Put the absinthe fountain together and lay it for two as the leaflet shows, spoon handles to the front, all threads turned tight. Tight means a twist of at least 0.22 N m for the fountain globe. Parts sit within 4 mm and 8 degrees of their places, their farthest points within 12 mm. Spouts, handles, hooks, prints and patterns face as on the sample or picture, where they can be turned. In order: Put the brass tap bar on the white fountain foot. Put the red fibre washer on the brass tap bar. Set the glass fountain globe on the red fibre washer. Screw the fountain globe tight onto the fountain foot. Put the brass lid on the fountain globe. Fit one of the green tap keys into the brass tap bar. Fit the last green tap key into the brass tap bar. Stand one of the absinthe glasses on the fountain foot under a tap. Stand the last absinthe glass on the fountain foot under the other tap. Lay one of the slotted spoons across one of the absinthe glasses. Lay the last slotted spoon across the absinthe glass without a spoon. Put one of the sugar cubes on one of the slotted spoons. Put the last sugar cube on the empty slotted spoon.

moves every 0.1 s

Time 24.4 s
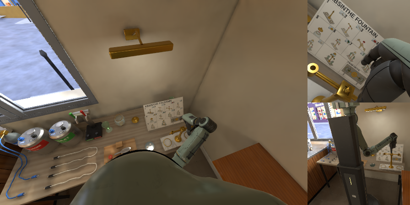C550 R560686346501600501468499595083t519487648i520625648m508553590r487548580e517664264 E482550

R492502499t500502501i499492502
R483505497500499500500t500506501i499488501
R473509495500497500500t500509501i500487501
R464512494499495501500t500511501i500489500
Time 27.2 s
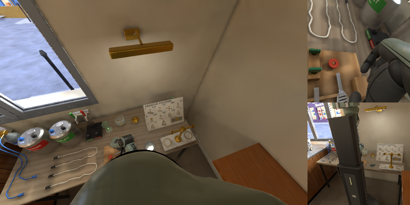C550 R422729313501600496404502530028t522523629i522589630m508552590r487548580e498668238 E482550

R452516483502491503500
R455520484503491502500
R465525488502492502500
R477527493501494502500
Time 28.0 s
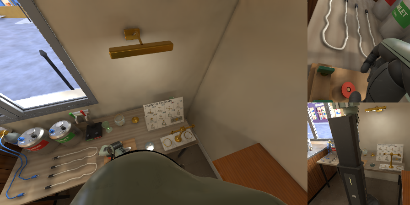C550 R401746305498600500401498513028t522523629i522589630m508552590r487548580e491668247 E482550

hold
hold
R501505501
R502511501
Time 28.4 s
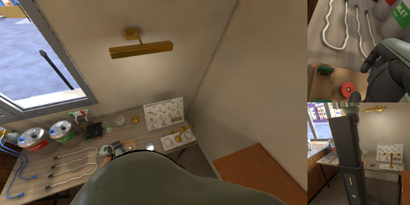C550 R401747305498600500401498513028t522523629i522589630m508552590r487548580e491668247 E482550

R502516501
R501518501
R500516500
R500512500
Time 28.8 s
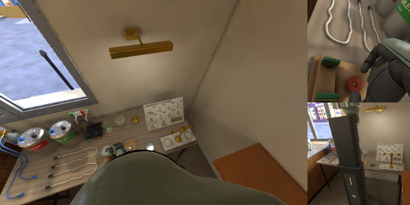C550 R401754305498600500401498513028t522523629i522589630m508552590r487548580e490668249 E482550

R500509500
R500507500
R500505500
hold
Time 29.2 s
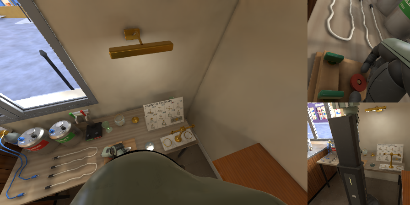C550 R401758305498600500401498513028t522523629i522589630m508552590r487548580e489668250 E482550

hold
hold
Rt500504500i500496500
Rt500505500i501495500
Rt500505500i501495500
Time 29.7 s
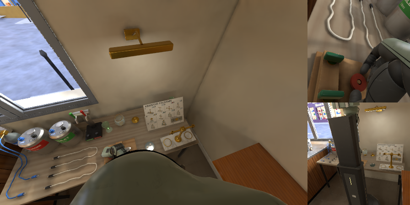C550 R401758305498600500401498513022t522527629i523585630m508552590r487548580e489668250 E482550

Rt500503500i501495500
Rt500502500i500495500
Rt500502500i500495500
Rt500498500i500499500
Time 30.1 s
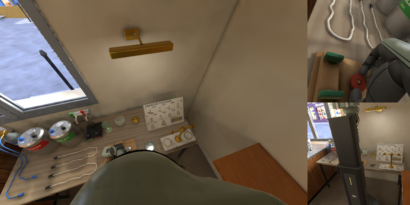C550 R401758305498600500401498513018t522529629i523580631m508552590r487548580e489668250 E482550

Rt500501499i500498499m500500498r500500498
Rt501503498i501497498m500499496r500500496
hold
Rt500504499i501495499m500500496r500500496
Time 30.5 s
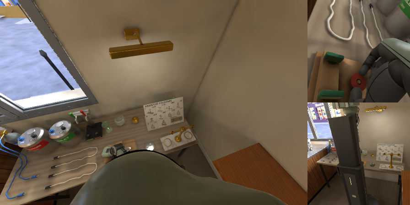C550 R401758305498600500401498513016t523531628i523580630m508552586r487548576e489668250 E482550

Rt499502500i500496499m500500496r500500497
Rm500500496r500500497
Rm501500496r500501497
hold
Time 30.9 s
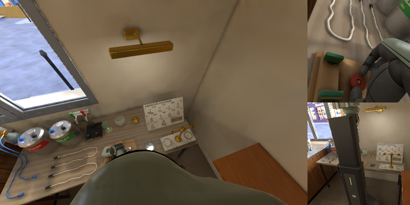C550 R401758305498600500401498513016t523531629i523580630m508552581r487549572e489668250 E482550

R500497500m500501498r500501498
R500491500
R501485500500501500500t500503499i501495499r500501499
R501480500t500504499m500501498r500501499
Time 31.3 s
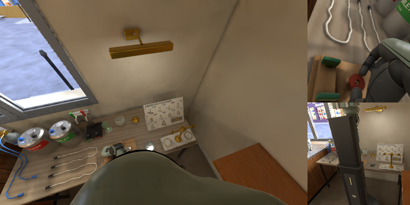C550 R402753305498600500401498514016t523531629i523579631m508553579r487550570e490668248 E482550

R507475503500503500500i501494498r500501498
R517471507499505500500
R529471511498507500500t500504498m500500498r500501498
R539474514497508499500
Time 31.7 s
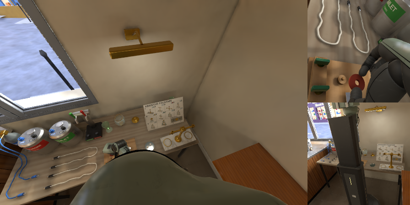C550 R411740309498600499402498522016t523531629i523579631m508554577r486552568e495668243 E482550

R544478516497508499500
R546482517497508499500
R547484516498509499500
R548484516498509499500
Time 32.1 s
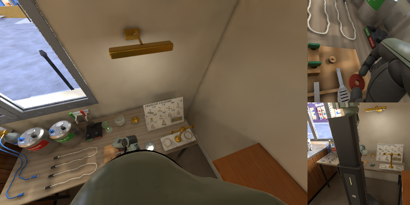C550 R431732315497600495406499534016t523531629i523579631m508554576r486552568e499668236 E482550

R549484516498509499500
R548483516499509498500
R548482515499509498500
R547482514500509498500
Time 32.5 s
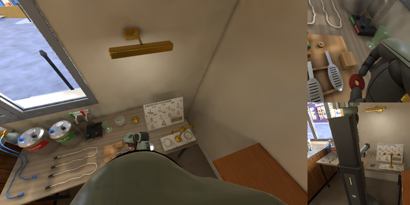C550 R452724322497600494412500547016t523531629i523579631m508554576r486552568e498667232 E482550

R547482514500509498500
R548482514500509498500
R549481514500509499500
R548481513500510499500
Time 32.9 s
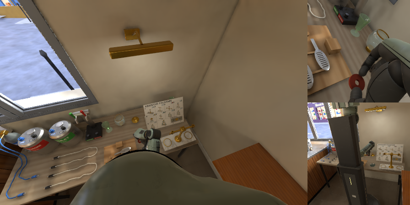C550 R473716328497600495419500559016t523531629i523579631m508554576r486552568e495667232 E482550

R548481513500510498500
R548481512500509498500
R548481511500509498500
R548480512500509498500
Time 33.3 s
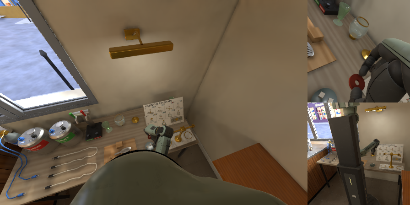C550 R494707333497600496429501570016t523531629i523579631m508554576r486552568e494668237 E482550

R549480511500509498500
R549480511500509498500
R548480511500510499500
R548480511501510499500
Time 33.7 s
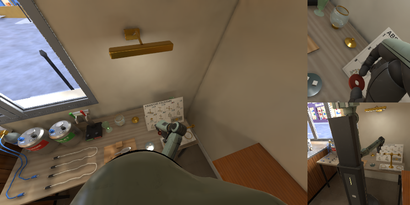C550 R515699338497600497440501580016t523531629i523579631m508554576r486552568e497668246 E482550

R549479510501509498500
R549479509501509498500
R548479509501509499500
R548479509501509499500
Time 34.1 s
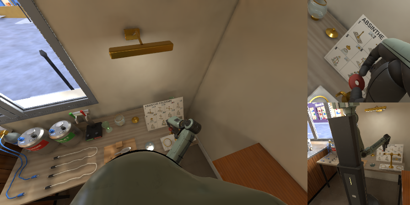C550 R536689342498600499451500587016t523531629i523579631m508554576r486552568e506667256 E482550

R548480509501510499500
R549483509501510499500
R544492508501510499500
R535505506501509499500
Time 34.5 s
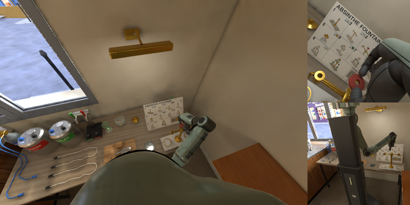C550 R556684346498600501465498594016t523531629i523579631m508554576r486552568e516664264 E482550

R523514503501507499500
R510516501
R501513500500501499500
hold
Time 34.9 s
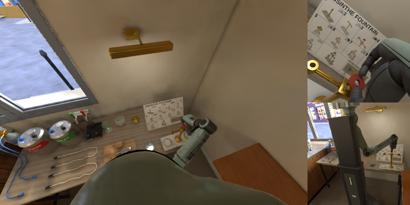C550 R561690346499600501469498595016t523531629i523579631m508554576r486552568e517664263 E482550

hold
hold
R500506501499500500500
R500511502
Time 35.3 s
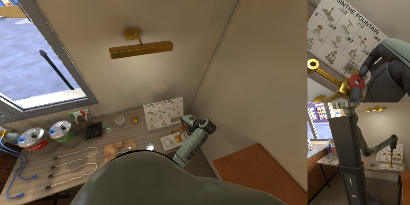C550 R560692347499600501469499595016t523531629i523579631m508554576r486552568e517664263 E482550

R500512501
R499511500
R500510500
R500510500
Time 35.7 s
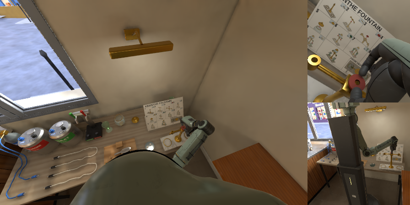C550 R561697347499600500469499595016t523531629i523579631m508554576r486552568e516664263 E482550

R499510500
R499509500
hold
R500502500
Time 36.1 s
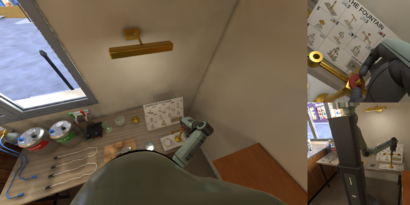C550 R561699347499600501469499595016t522531629i523579631m508554576r486552568e515664262 E482550

R500501500
hold
Rt500503499i501496499
Rt500501500i500499500
Rt500499500i500501500
hold
Rt500498500i500501500
Ri500502500
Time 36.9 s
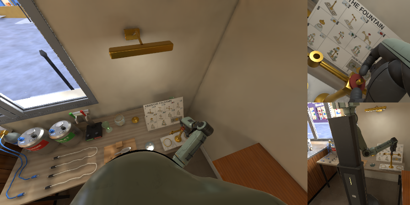C550 R561700347499600500469499595017t522530629i523580631m508554576r486552568e515664262 E482550

Rt500496500i499504500
Rt500494500i499507500m500499504r500499503
Rt500494500i499507500m500499508r500499506
Rt500497500m500498509r500499506
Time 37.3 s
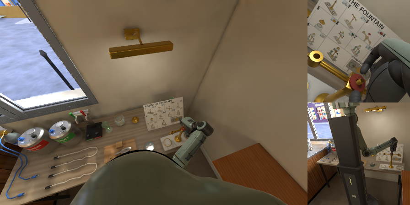C550 R561700347499600500469499595027t522524629i522587631m508553580r487551571e515664262 E482550

Rm500500507r500499506
Rm500500505r500498505
Rr500498505
Rm500500502
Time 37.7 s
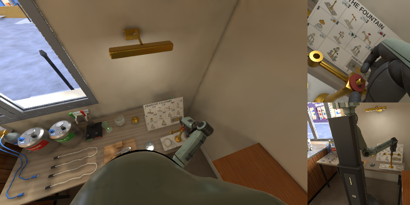C550 R561700347499600501469499595028t522523629i522589631m508552588r487549578e515664262 E482550

hold
hold
R499493499
R499486498
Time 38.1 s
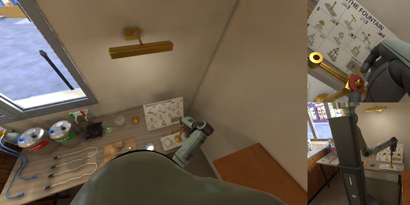C550 R560697346499600501469499595028t522523629i522589631m508552589r487548580e515664262 E482550

R497480494
R495477490
R495481490
R496487492
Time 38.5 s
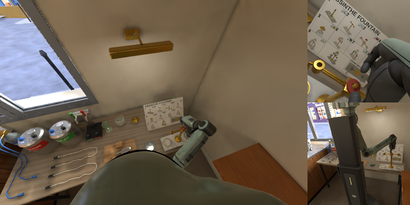C550 R559689343499600501469499595028t522523629i522589631m508552589r487548580e515665261 E482550

R498494495
hold
hold
hold
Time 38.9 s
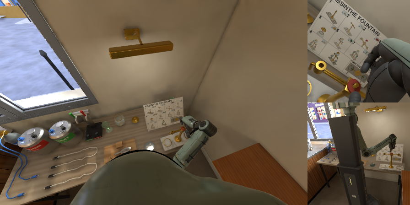C550 R558688342499600501469499595028t522523629i522589631m508552589r487548580e515665261 E482550

hold
Rt500498504i500504506m500500505
Rt500489514i501515516m499504524
Rt501477518i506527517m498529549
Rt498472513i508528510m499557550
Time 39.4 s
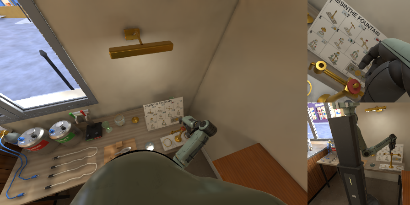C550 R558688342499600500469499595067t523505647i525614649m506568632r487548580e515665261 E482550

Rt499477504i506514503m501565531
Rt497488499i503503500m502538510
Rt498495499i502502499m502520500
hold
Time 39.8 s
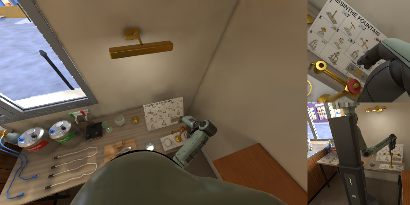C550 R558688342499600501469499595115t520487648i530619651m508623650r487548580e515665261 E482550

hold
Rm500501500
R498500501t500501500i500502499m500498500
R492499503t500505501i500499499m500495500
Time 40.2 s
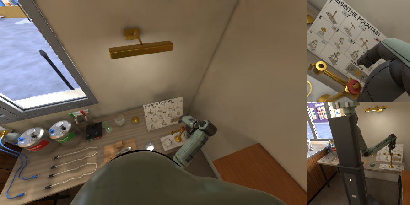C550 R558688342499600501469499595114t519488648i530618651m508624650r487548580e515665261 E482550

R484499505t500508501i500499499m500495500
R473499508499499500500t500507501i500502498m500495500
R464500512499498500500t500504500i501504498m500495500
R457500515499497500500i501505498m500496500
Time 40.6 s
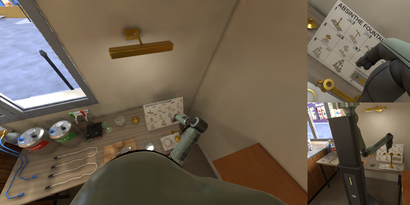C550 R545688347499600499468501595100t520496649i530614652m508617650r487548580e510665260 E482550

R452501517499496501500i501509498m500499500
R449502517499496501500t500507501i500505498m500497500r500500499
R449503517499496501500t499500500i500507498m500499500r500501500
R450504517500495501500t500498500i500501498
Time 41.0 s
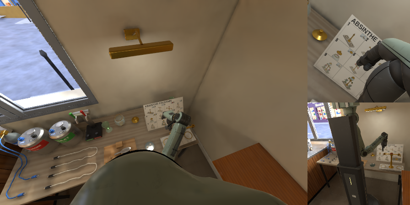C550 R522689354499600497462503592098t519499649i530618652m508615650r487549579e505666260 E482550

R450505517500495501500r500500501
R450506517500496501500t500499500
R450506517500497501500t500501500i500502500
R450507517500497501500t500501500i500498500
